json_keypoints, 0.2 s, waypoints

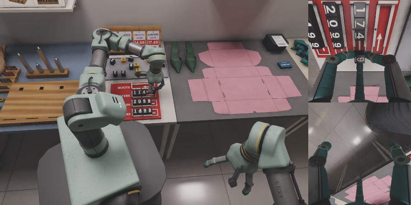R 413 -185 255, 0 0 -100, 0 100 0, 142, tips 0 -82 147, 71 41 147, -71 41 147. L 366 363 70, -3 1 -100, -20 98 1, 26, tips 0 22 146, 18 -11 146, -17 -9 146. Base. Camera 76 -242 915, 25 50 -83, 92 -39 4
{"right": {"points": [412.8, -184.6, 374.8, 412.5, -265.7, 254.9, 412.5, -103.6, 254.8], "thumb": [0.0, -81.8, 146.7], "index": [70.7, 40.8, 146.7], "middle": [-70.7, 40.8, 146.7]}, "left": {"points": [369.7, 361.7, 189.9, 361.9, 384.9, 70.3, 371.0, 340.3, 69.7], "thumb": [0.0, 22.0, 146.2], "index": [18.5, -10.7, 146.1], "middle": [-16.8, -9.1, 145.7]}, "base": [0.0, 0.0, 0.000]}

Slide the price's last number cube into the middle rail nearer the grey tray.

{"right": {"points": [412.6, -184.5, 374.8, 412.5, -265.5, 254.8, 412.5, -103.4, 254.9]}, "left": {"points": [368.3, 360.3, 169.5, 362.7, 376.9, 49.8, 368.7, 347.3, 49.2], "thumb": [0.0, 15.8, 144.0], "index": [11.7, -4.3, 142.3], "middle": [-14.5, -7.7, 144.6]}, "base": [-0.1, 0.2, -0.001]}
